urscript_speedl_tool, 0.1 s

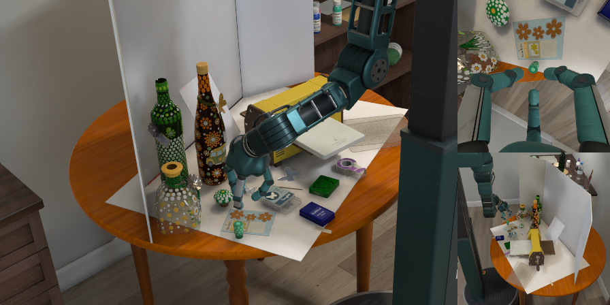R -41 959 1349, -15 98 13, 64 20 -74, 37, tips 0 -27 152, 23 13 152, -23 13 152. Camera 1074, -4 53 85, 100 8 0

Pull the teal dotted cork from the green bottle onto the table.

speedl(in_tool([0.079, 0.006, -0.142, 0.10, 0.00, 0.04]), a=5)
rq_move(191)
set_thumb([0.000, 0.000, 0.000])
set_index([0.000, 0.000, 0.000])
set_middle([0.000, 0.000, 0.000])
